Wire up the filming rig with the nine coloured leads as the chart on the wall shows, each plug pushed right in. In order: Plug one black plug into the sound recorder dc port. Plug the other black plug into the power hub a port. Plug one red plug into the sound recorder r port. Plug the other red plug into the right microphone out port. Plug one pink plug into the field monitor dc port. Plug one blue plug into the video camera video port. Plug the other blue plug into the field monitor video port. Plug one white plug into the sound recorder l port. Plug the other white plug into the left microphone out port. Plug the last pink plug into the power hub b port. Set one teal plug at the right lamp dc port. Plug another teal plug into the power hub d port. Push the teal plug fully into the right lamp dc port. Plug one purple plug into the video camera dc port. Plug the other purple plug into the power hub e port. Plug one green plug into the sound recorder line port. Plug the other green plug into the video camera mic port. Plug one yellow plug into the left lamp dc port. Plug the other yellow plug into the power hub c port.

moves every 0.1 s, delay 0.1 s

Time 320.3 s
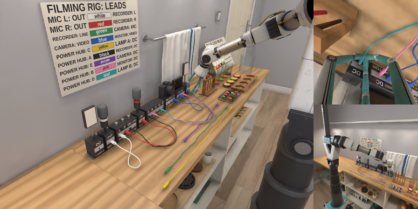C527 R554638567472594521440500420004t500483698i505501699m497501699e632526493

R498494499499498499500
R498493499
R498493499
R498494499
R498494499501500501500
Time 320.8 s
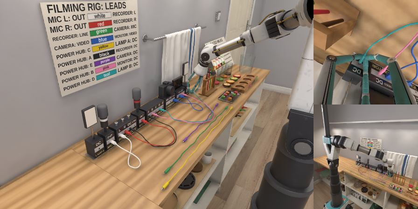C527 R554636567473594519441500419004t500483698i505501699m497501699e632525494

hold
hold
hold
hold
Rt500494500i501502501m497503501
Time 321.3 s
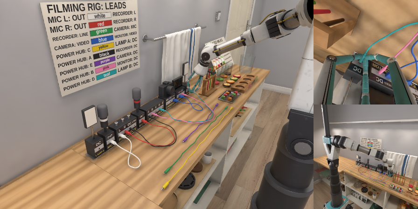C527 R554636567473594520441500419003t500484698i505501699m497501699e632525494

Rt500495500
Rt500495499i500502500
Rt500494500
Rt500497501
Rm499501499
